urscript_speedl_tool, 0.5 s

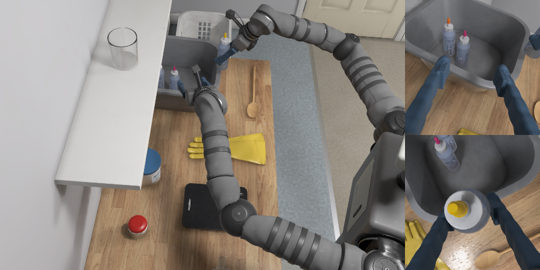R 126 1078 1170, -48 85 21, 41 1 91, 41. L 16 1065 1009, -21 52 83, 97 0 25, 66. Camera 1317, 4 80 60, 100 -5 0

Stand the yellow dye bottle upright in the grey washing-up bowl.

speedl(in_tool([0.081, 0.021, 0.119, -0.03, 0.00, 0.04]), a=5) # right
rq_move(181) # right
speedl(in_tool([0.000, 0.000, 0.000, 0.00, 0.00, 0.00]), a=5) # left
rq_move(119) # left
